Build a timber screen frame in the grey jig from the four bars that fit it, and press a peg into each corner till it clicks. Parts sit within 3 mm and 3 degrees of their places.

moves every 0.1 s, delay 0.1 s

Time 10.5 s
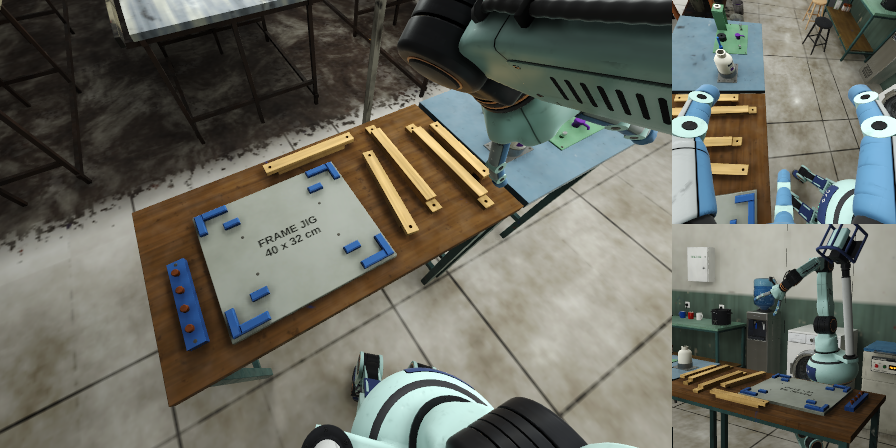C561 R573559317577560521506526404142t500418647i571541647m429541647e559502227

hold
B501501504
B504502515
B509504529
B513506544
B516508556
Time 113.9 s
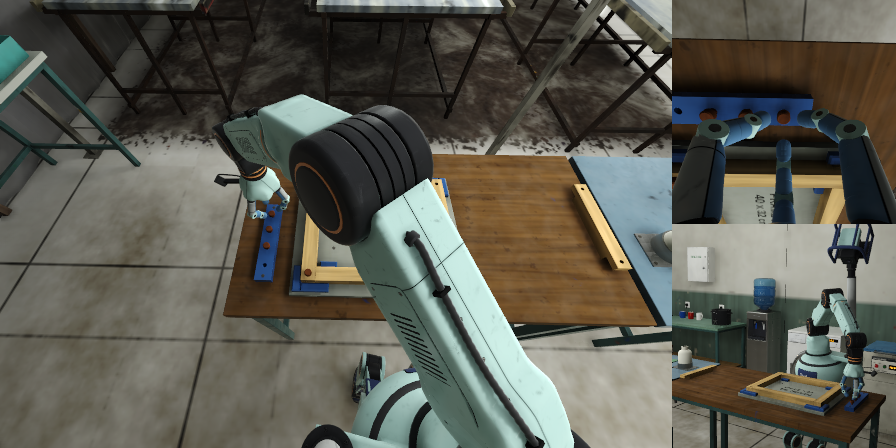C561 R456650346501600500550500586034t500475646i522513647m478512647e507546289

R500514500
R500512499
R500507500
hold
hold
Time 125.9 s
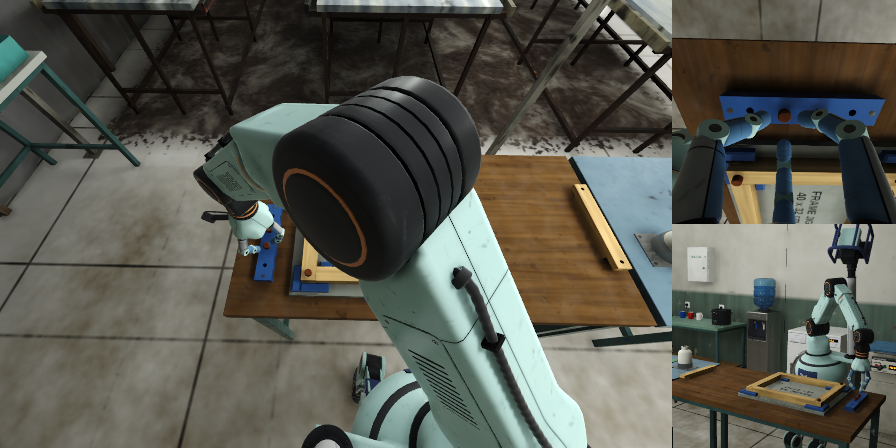C561 R456649321501600500550499587035t500475647i522513647m478513647e508533277

hold
R500504500
R500510501500499501500
R500514501
R500514500
R500511500
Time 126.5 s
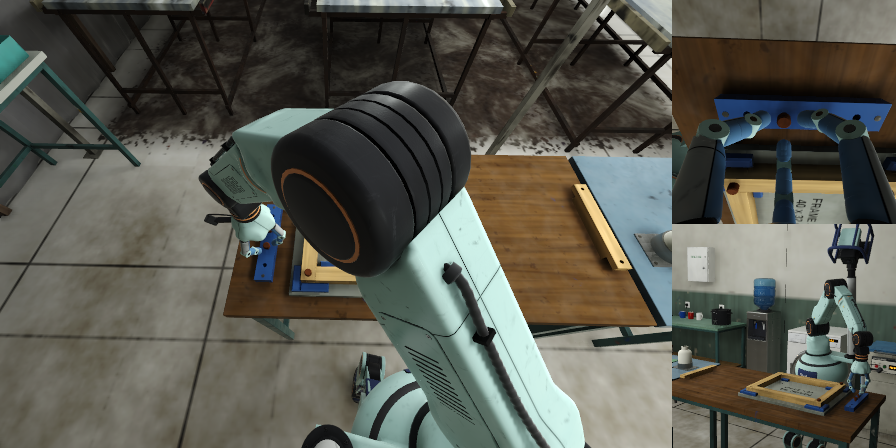C561 R456653321500600500549500587035t500475647i522513647m478513647e507535278

R500507500
hold
hold
R500500500t500506500i495497500m505497500
Rt500512500i490494500m511494500
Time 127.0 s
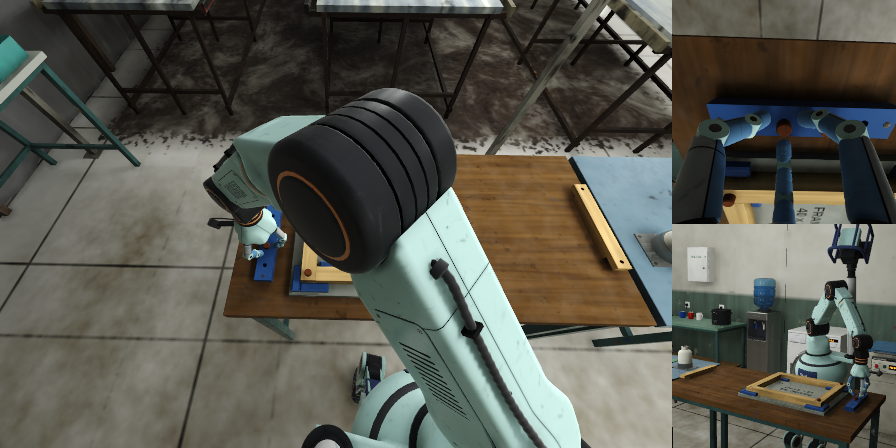C561 R456656321500600500549500587034t500475647i522513647m478512647e506536279

Rt500512500i489494500m511494500
Rt500502499i498499499m503499499
Rt500505497i493496496m507496496
Rt500510495i487492492m513493492
Rt500513494i483490490m516490490
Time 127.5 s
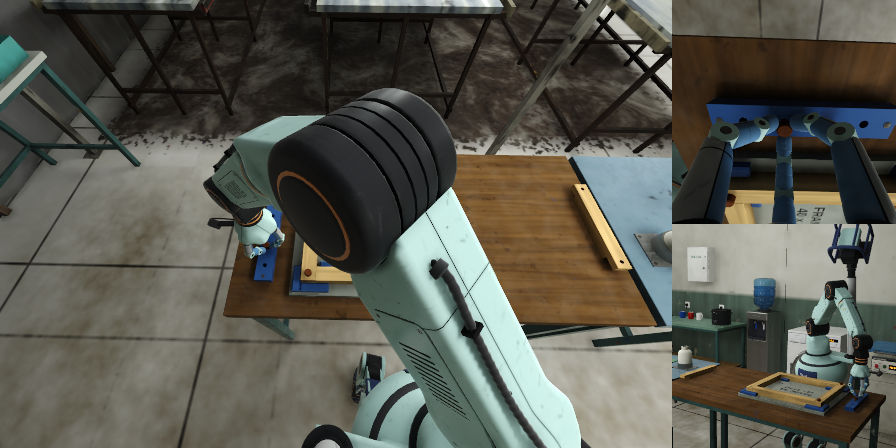C561 R456656321500600500549500587014t500485645i514508646m487508646e506536279

Ri484491491
Rm515491491
Ri485492492
hold
R500499500
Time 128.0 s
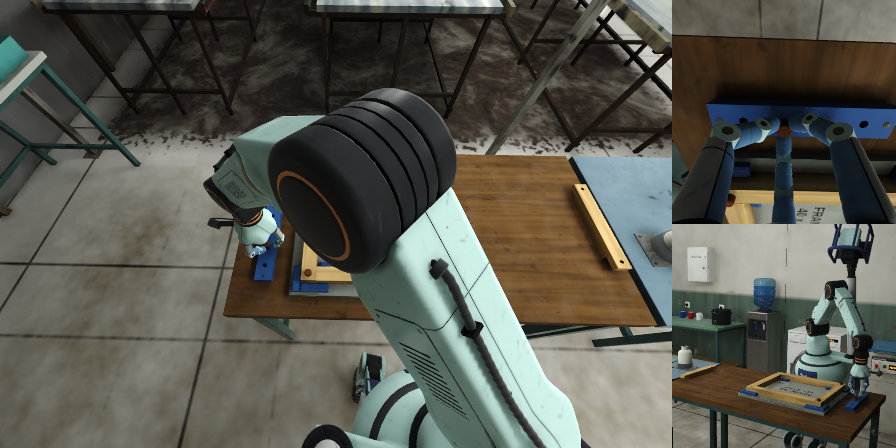C561 R456656321500600500549500587012t500486645i513507646m488507645e506536279

R500492500
R501483500
R506470499502500501500
R514462497504500503500
R530467493507500507500
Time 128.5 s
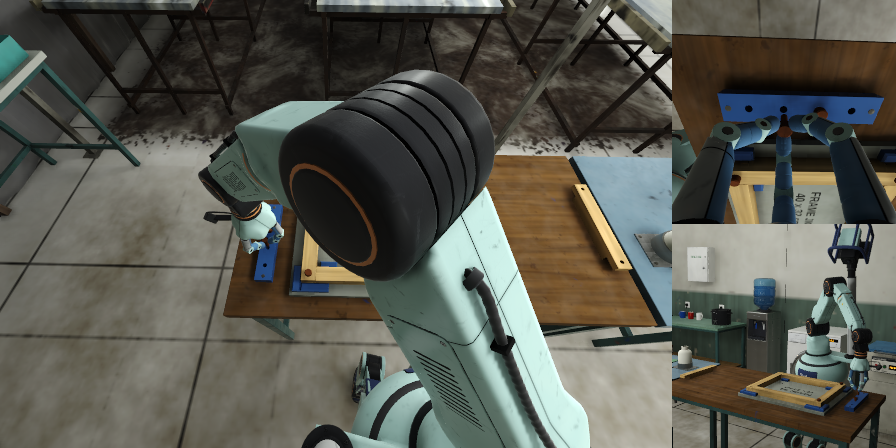C561 R458646321499600502549499587012t500486645i513507646m488507645e509532276

R544479491510500509500
R552488490511500509500
R552496490509500506500
R552500490506501502500m515493492
R553500490503501499500
